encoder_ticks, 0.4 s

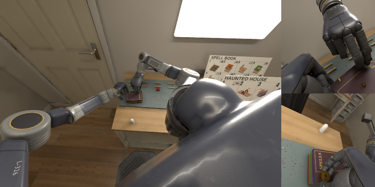R joints 60 71 -83 60 104 -100 -109, 451 -350 71, 0 0 -100, -35 94 0, 17, tips 14 30 125, 24 62 126, 7 62 126, -10 40 63, -21 40 57. L joints -17 78 -122 45 48 9 69, 521 -289 54, 1 -49 -87, -50 75 -43, 0, tips 21 -44 80, 18 -47 124, 6 -43 74, -10 -40 66, -22 -39 60. Torso joints 573. Base. Head -41 52. Camera 91 -51 627, 46 -41 -79, -66 -75 0
2735,2852,1106,2734,3235,914,805,17,14,30,125,24,62,126,7,62,126,-10,40,63,-21,40,57,1851,2938,656,2560,2594,2148,2829,0,21,-44,80,18,-47,124,6,-43,74,-10,-40,66,-22,-39,60,573,0,0,2048,1578,2636

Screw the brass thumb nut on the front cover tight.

2938,2778,1101,2963,3156,1169,1264,2,16,34,124,23,58,125,7,60,126,-10,40,64,-21,40,57,1851,2939,655,2560,2595,2148,2830,0,21,-44,80,17,-48,124,6,-43,74,-10,-40,66,-22,-39,61,573,0,0,2048,1579,2636
